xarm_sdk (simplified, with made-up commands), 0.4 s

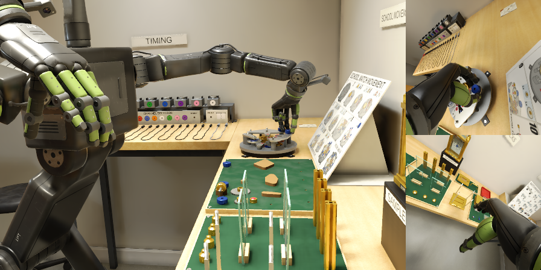R 350 -458 254, 0 0 -100, 100 0 0, 96, tips 15 -12 123, 21 106 124, 4 106 125, -13 107 122, -28 104 102. L 490 480 66, 0 0 -100, 65 -76 0, 25, tips 15 -27 124, 24 -67 126, 7 -66 125, -10 -40 66, -22 -39 59. Base. Camera 683 -835 344, -36 91 -21, 93 35 -5
right.set_servo_cartesian([350.4, -457.8, 253.7, -179.9, -0.1, 90.0])
right.set_gripper_position(850)
right.move_thumb(15.0, -12.0, 123.1)
right.move_index(21.1, 105.6, 124.2)
right.move_middle(4.0, 106.3, 125.3)
right.move_ring(-12.5, 106.7, 121.6)
right.move_little(-28.1, 104.4, 102.2)
left.set_servo_cartesian([490.1, 479.6, 66.2, 179.8, -0.1, 40.9])
left.set_gripper_position(218)
left.move_thumb(15.3, -26.9, 124.4)
left.move_index(23.8, -66.6, 125.7)
left.move_middle(6.5, -66.4, 125.0)
left.move_ring(-10.0, -40.2, 65.8)
left.move_little(-21.8, -39.0, 59.3)
base.move(0.0, 0.0, 0.0)

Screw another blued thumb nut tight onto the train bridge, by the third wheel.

right.set_servo_cartesian([350.2, -457.6, 254.0, -179.9, -0.1, 90.0])
left.set_servo_cartesian([489.9, 479.5, 65.1, 180.0, 0.1, 75.6])
left.set_gripper_position(216)
left.move_thumb(15.6, -27.4, 124.4)
left.move_index(23.8, -67.4, 125.7)
left.move_middle(6.5, -66.5, 125.1)
left.move_ring(-10.1, -39.5, 65.4)
left.move_little(-21.6, -39.3, 59.1)
base.move(0.0, 0.1, 0.0)
